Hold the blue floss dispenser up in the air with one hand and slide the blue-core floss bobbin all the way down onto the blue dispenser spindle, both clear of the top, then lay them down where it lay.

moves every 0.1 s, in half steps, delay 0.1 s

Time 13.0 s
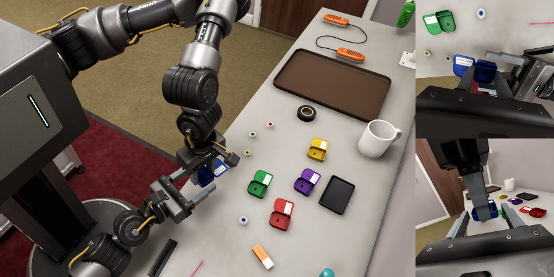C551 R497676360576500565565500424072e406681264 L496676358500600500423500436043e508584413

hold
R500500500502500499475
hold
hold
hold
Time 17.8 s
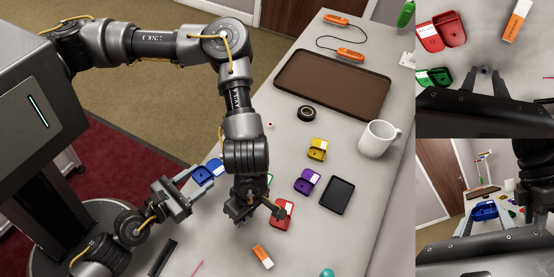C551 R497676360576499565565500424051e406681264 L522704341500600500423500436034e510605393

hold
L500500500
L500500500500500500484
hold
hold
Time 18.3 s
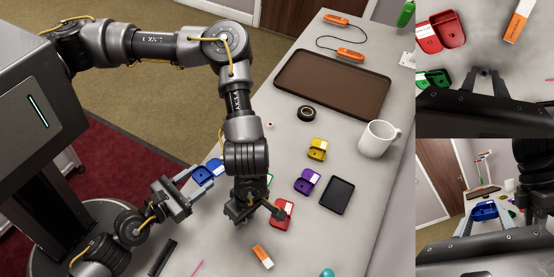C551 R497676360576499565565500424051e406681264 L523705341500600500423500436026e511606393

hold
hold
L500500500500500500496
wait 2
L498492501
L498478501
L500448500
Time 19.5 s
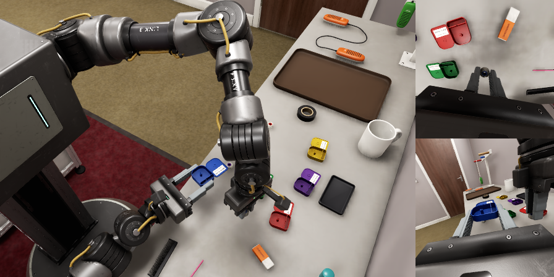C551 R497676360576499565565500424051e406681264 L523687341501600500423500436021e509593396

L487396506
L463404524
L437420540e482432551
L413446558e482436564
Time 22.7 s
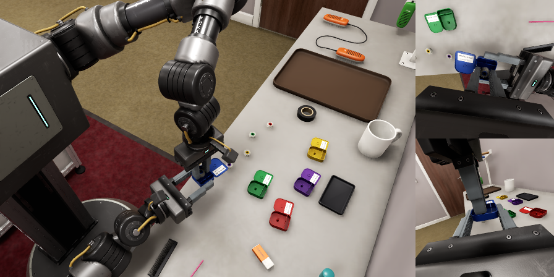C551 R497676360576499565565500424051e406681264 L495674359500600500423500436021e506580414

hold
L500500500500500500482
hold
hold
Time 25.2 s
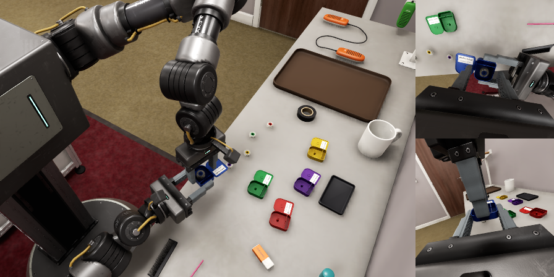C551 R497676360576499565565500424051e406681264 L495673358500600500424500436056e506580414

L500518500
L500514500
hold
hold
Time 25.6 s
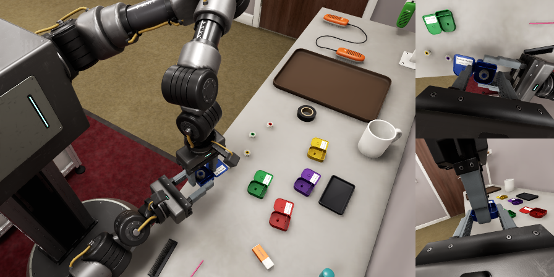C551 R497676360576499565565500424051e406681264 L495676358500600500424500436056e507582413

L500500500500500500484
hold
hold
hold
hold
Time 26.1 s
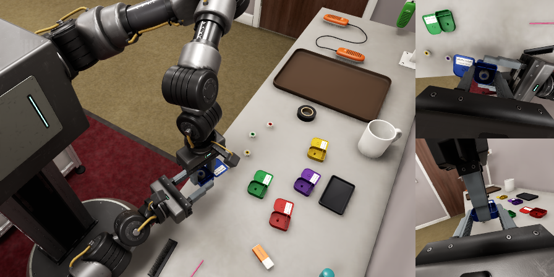C551 R497676360576499565565500424051e406681264 L495676358500600500424500436043e507582413

L498500501500500500495
hold
hold
R500500500500500500520 L500500500
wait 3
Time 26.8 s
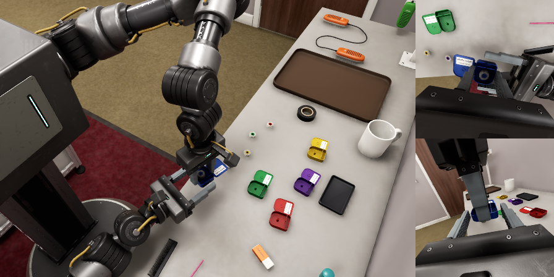C551 R497676360576499565565500424071e406681264 L495676358500600500424500436043e507582413

R494498495 L503490503
R486498488 L511474509
R466500471 L533466525500496500500e490478536
R441502451e451500444 L560474544500494500500e492486557
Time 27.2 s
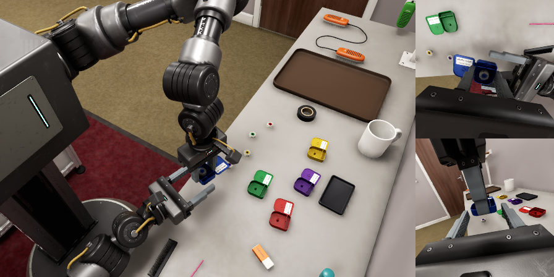C551 R494676357576499565565500424071e404682261 L498672360500600500424500435043e506580416

R432502443 L584486562500492500500
R441500451 L595496571502492499500
R461500470500500500500 L601500576502492499500
R481500487 L601500576499492498500
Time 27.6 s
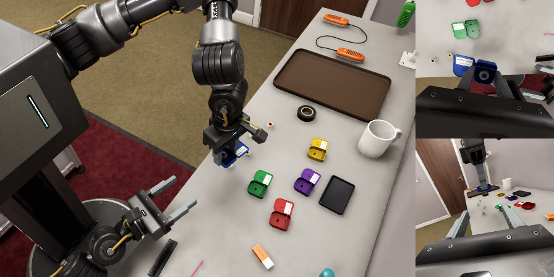C551 R483676348576500564564500424071e394681251 L515671373499600500427500431043e506581430

L601500578499490498500e493510552
L601500576499490498500
L601506576501492498500
L600518574501492498500
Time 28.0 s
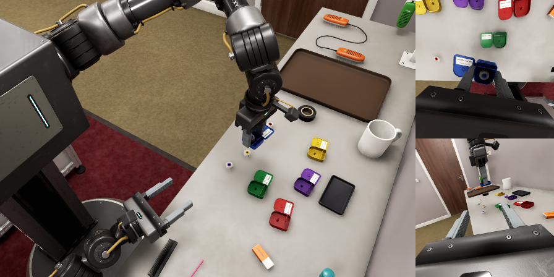C551 R482676348576499564565500424071e393682251 L534671387500600500432499427043e505584438

L598536573502492499500
L592556568500492500500
L586570563499492498500
L584576562501492498500e519562488
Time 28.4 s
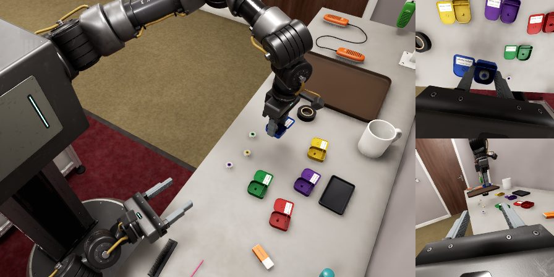C551 R483676348576499564564500424071e393682251 L551680401499600500435499424043e507591439

R500498500 L578580558501494498500e523574478
L570588552501494498500e521582475
L554588540e518580476
L532576524e511564476
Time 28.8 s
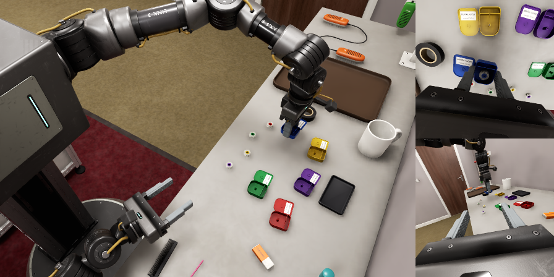C551 R483676348576499564564500424071e393681251 L565696411499600500439500421043e511606434

L515556508e506548486
L504536499e502530493
L499520498e499516496
L499510498e499504496
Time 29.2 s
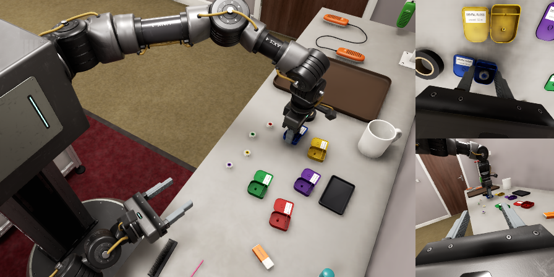C551 R483676348576499565565501424071e394682251 L567704412500600500439500421043e512613432

hold
hold
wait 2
L500500500500498500515
R500500500
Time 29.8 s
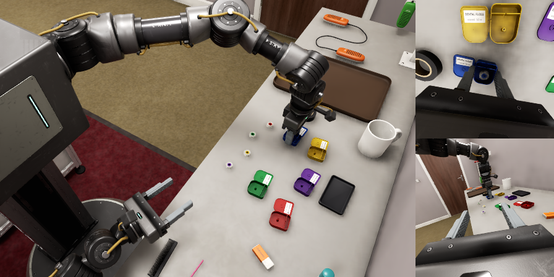C551 R483676348576499565565500424071e393681251 L567705412500600500439500421043e512613432

hold
hold
L499494498
L499486498
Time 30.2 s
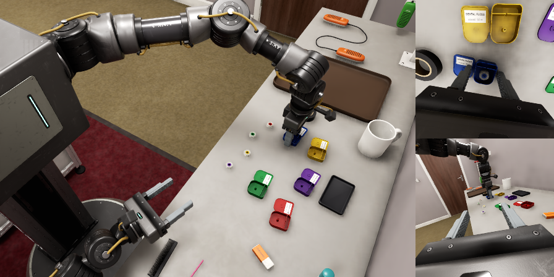C551 R483676348576499565565500424071e393681251 L567705412500600500439500421058e512613432

L500464500
L498438501
L492414500
L479404500
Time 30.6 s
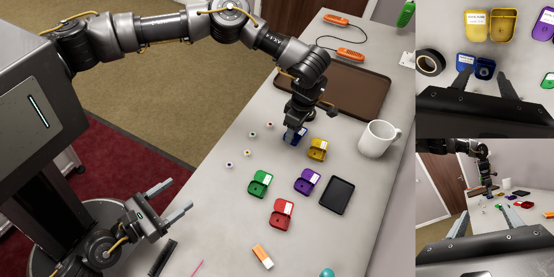C551 R483676348576499565565500424071e393681251 L567697412500600500439500420058e511606434

L458414500
L436438503
L426466504
L430486503
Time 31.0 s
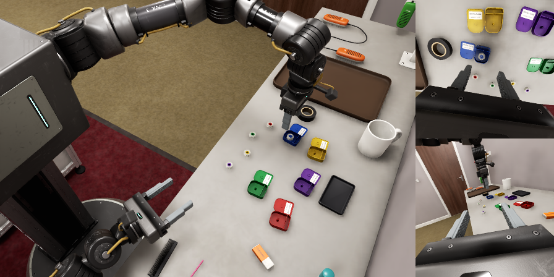C551 R483676348576499565565500424071e393681251 L558682412501600500439501421058e507598446

L450496501
L470500499
L489500499
hold
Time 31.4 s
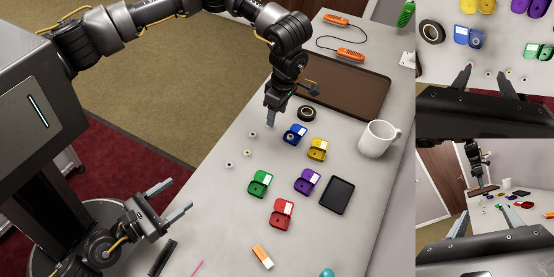C551 R483676348576499565565500424071e393681251 L549681412501600500439501421058e505598451

hold
hold
hold
hold
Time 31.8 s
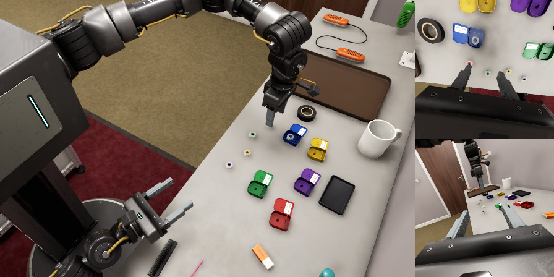C551 R483676348576499565565500424071e393681251 L549681413500600500439500421058e505598451

hold
hold
hold
hold
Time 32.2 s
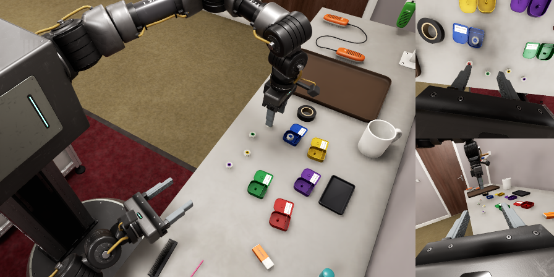C551 R483676348576499565565500424071e393681251 L549681413500600500439500421058e505598451

hold
hold
hold
hold
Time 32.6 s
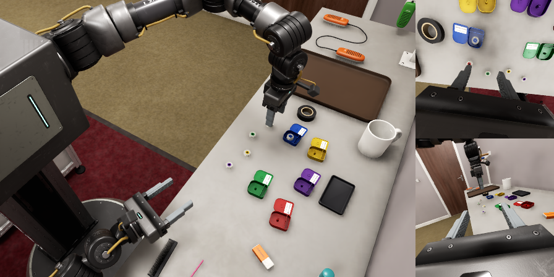C551 R483676348576499565565500424071e393681251 L549681413500600500439500421058e505598451

done
